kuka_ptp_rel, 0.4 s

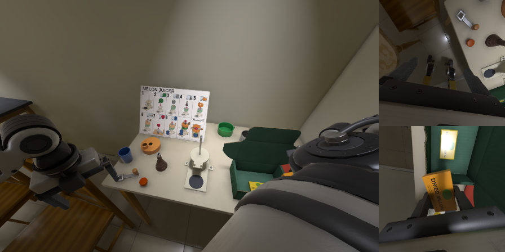R joints 46 135 -106 126 88 -36 -74, 44 -510 136, -5 -2 -100, 88 -47 -3, 55. L joints 72 26 -74 106 76 -102 77, 398 63 216, 0 0 -100, 0 -100 0, 110. Torso joints 476. Base. Head -38 40. Camera 107 -52 579, 60 -47 -64, -61 -79 0

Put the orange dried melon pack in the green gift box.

R: PTP_REL {A1 2.24, A2 -6.32, A3 0.44, A4 3.62, A5 -10.76, A6 -1.96, A7 23.34}
R: GRIP(52.4)
L: PTP_REL {A1 -0.07, A2 0.03, A3 -0.04, A4 -0.03, A5 -0.07, A6 0.08, A7 -0.06}
